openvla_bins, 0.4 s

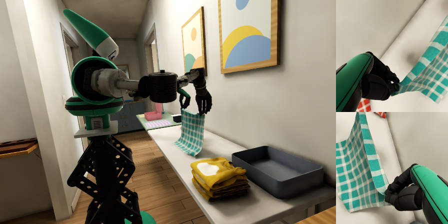R 185 1 913, 1 100 -1, 46 0 89, 0, tips 16 42 125, 21 53 126, 6 50 126, -13 47 121, -28 49 109. L 110 -30 1154, -14 98 16, -99 -14 -2, 0, tips 15 -40 125, 21 -52 126, 3 -49 125, -13 -47 122, -28 -49 109. Base. Camera 408, -9 -98 -16

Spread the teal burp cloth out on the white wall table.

154 142 138 129 128 127 0 128 128 128 128 128 128 128 128 128 128 128 128 128 128 128 155 142 138 128 129 125 0 128 128 128 128 128 128 128 128 128 128 128 128 128 128 128 128 128 128
